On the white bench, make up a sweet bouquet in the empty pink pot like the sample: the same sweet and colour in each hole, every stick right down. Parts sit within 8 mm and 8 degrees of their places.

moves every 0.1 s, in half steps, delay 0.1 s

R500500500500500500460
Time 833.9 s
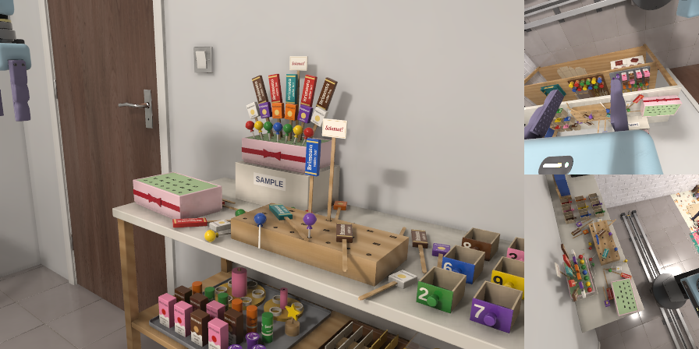C514 R406521410500600501422499563072e335443438

R509506518500496500460
R522514549501490503460
R535522580501482506460
R545528601503474507463
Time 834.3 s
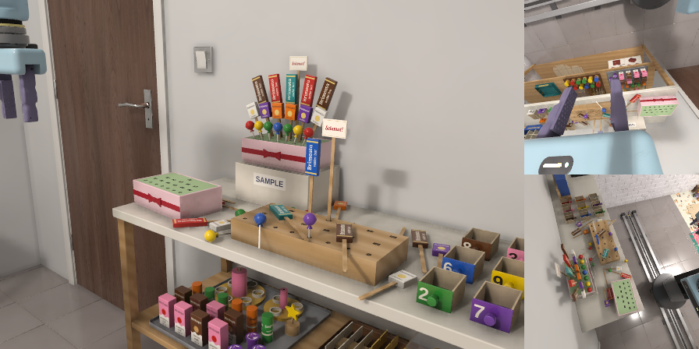C514 R411524420498600501418498557037e338444438

R548532610504468508500
R548534615504464508500
R547536616503462507500
R547536616504462505500
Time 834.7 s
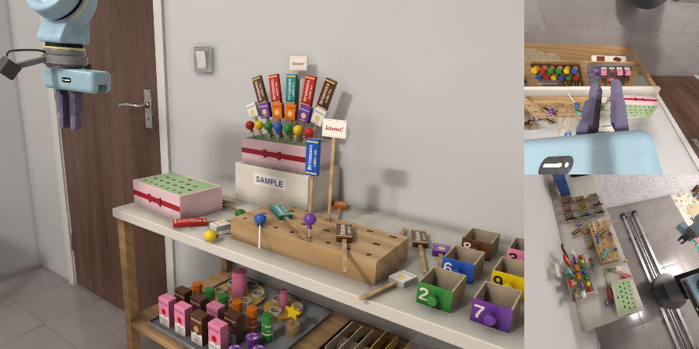C514 R421531444492600502406491533014e351447440

R547536616502462504500
R546538618503462502500
R544538617502462501500
R543538611500464500500
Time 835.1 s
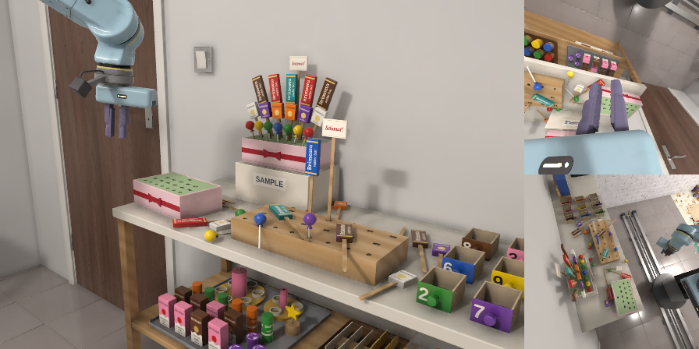C514 R430539469489599501401489505014e366453446

R544540617501464498500
R542540616501466496500
R542540616499466494500e564550551
R542540616499468494500
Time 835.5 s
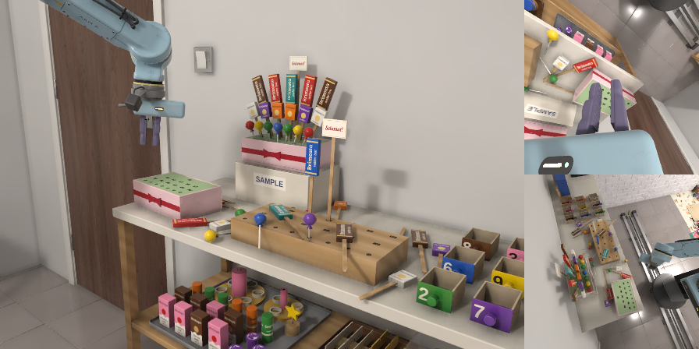C514 R441549498491600497403491476014e381463457

R544542617498468492500
R540542616498468489500
R539542613499470487500
R542544613497470486500
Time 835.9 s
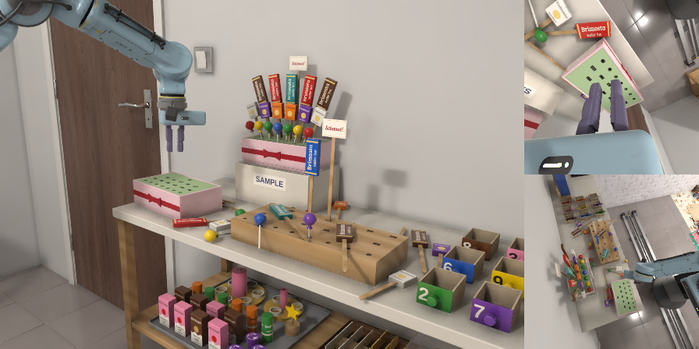C514 R448557520498600495410496457014e391476473

R542548616496470485500
R539548613495472482500
R538552608495472479500
R537560610493472478500
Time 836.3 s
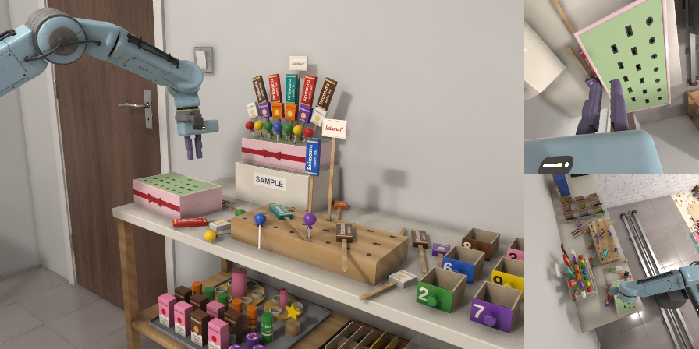C514 R456567544511599493422504438014e396494492

R534570593491474482500
R527572567491480484500
R522570539492488490500
R518562517493494496500
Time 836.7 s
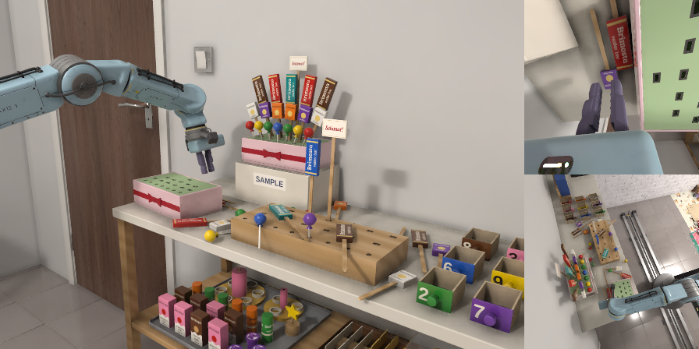C514 R462583560523597489432507427014e396517507

R513540502495496497500
R506516499
hold
hold
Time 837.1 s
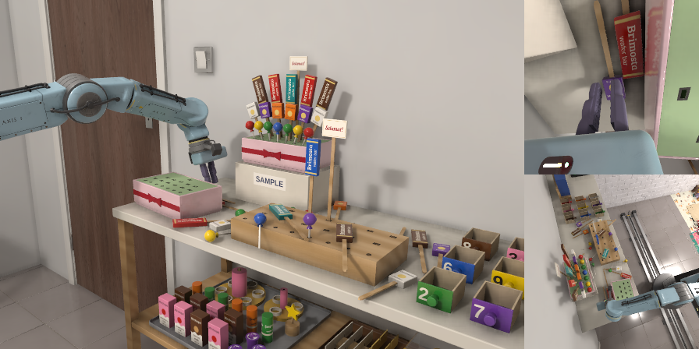C514 R463588560524596487434507425014e396523509

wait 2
R501506496502502501500
R500514493503502502500
R504528493
R508538496
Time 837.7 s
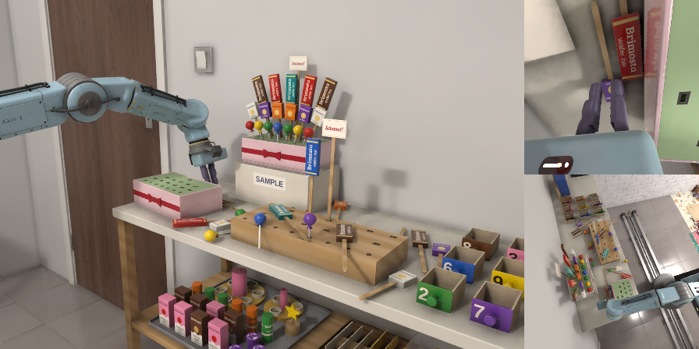C514 R463590559523597488433507426014e397523508

R508538496
R508528496
R507516497
R503512499
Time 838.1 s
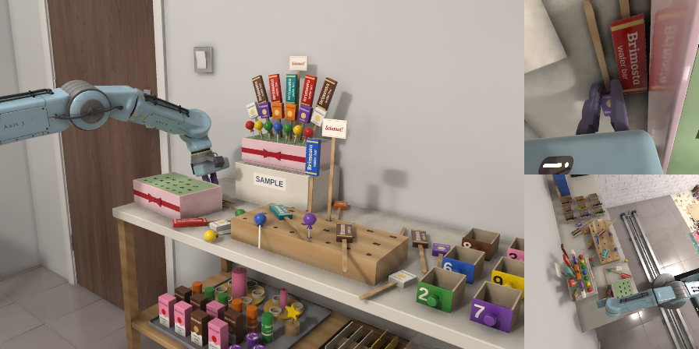C514 R465597559523597488433507426014e398528508

hold
hold
R500500500500500500486
hold
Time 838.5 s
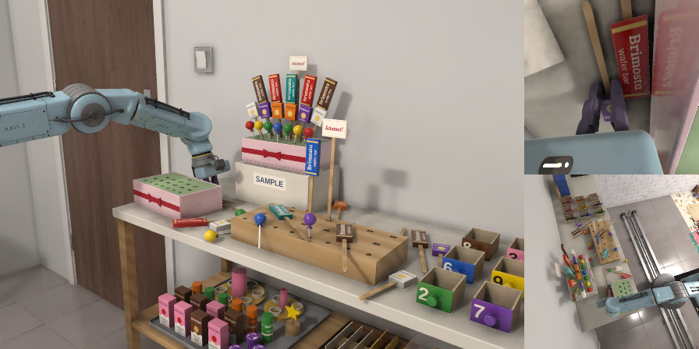C514 R465598559523597488433507426014e398528508

hold
hold
hold
hold
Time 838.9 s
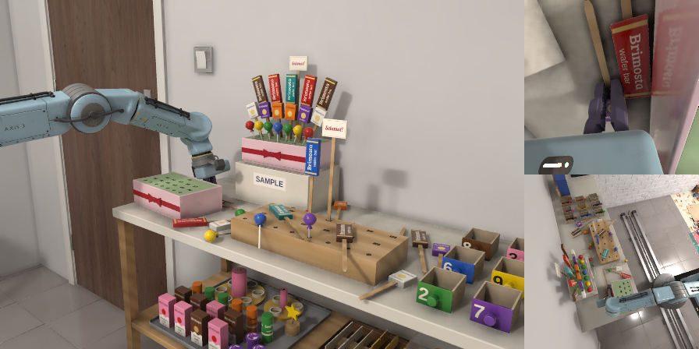C514 R465598559523597488433507426007e398528508

R500498500
R500492500
R500484500
R500472500
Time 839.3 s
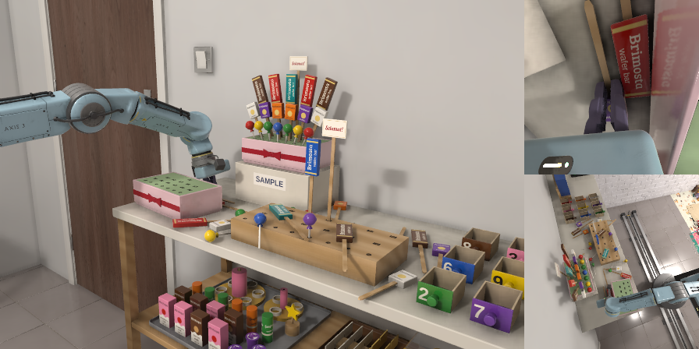C514 R465597559523597488433507426006e398527508

R500460500
R500454500
R501456498
R501472498
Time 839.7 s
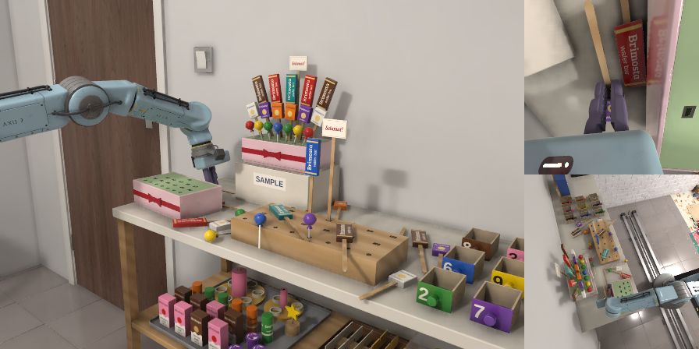C514 R465589559523597488433507426006e397522507

hold
hold
hold
R502468501508502496500
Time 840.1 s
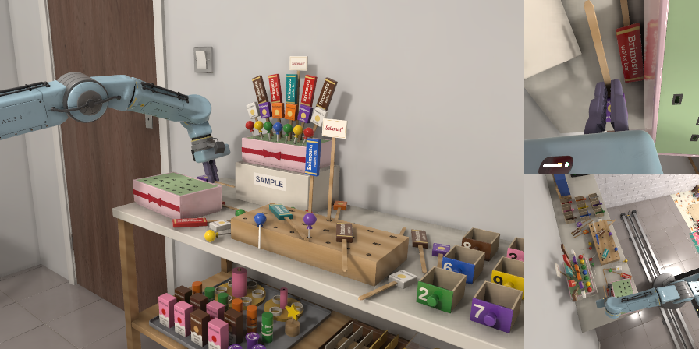C514 R465586558523597488433507426006e397522507

R504438505520504492500
R492428504534512492500
R479442505544520496500e501394428
R468448505552524499500e499396420
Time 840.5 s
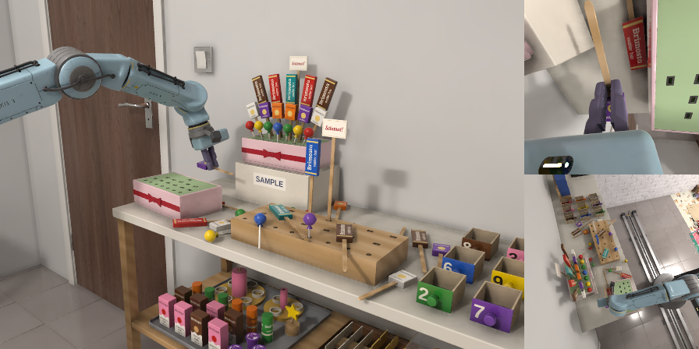C514 R464573560528596507428526436006e397502497

R460454502555528501500
R456464501555530504500
R456468501553530504500
R457470500553530504500
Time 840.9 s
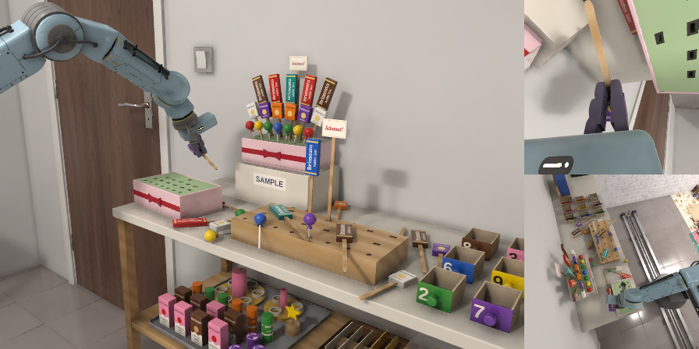C514 R455564560532587538416545468006e394484483

R455472499551530503500
R456472494550530505500
R456472497549530507500
R457472495550532505500
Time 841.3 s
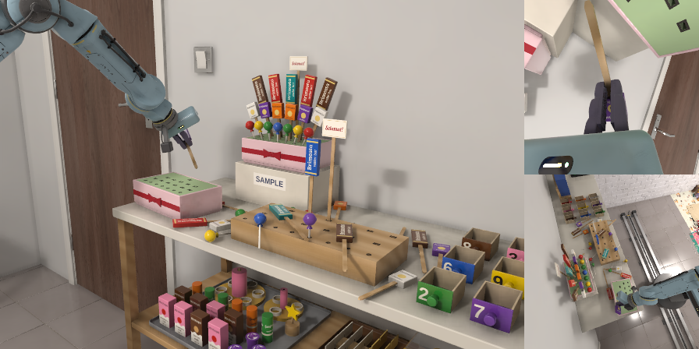C514 R445558559540570559412546506006e385472478

R454472493549532502500
R455474491548532501500
R459478489545534501500
R461484486543536498500e471490514
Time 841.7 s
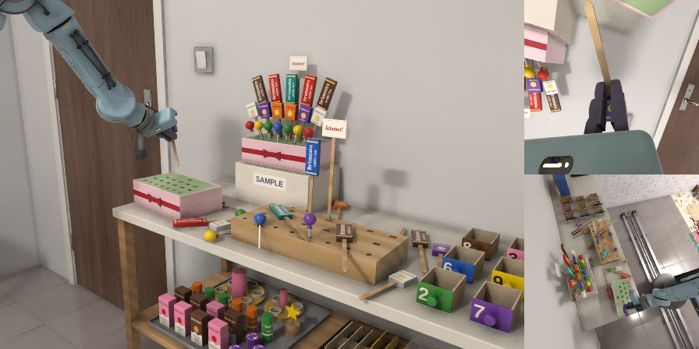C514 R435553557556548568417535543006e374466481

R462490484539534495500e482498519
R470504484532530495500e492508526
R478518485525526495500
R490532486516520494500
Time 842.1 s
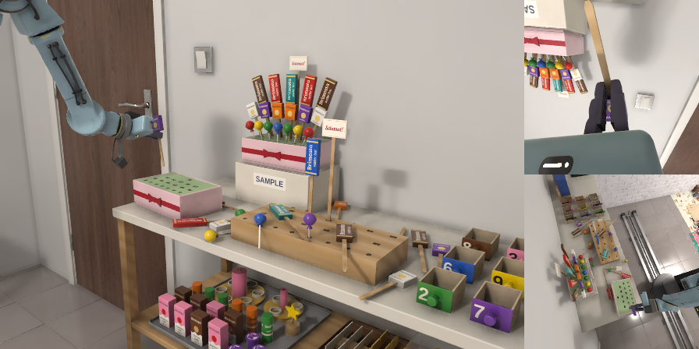C514 R429554553572530562431524569006e372467486

R498540489508512496500
R502528494504506498500
R501512498
hold
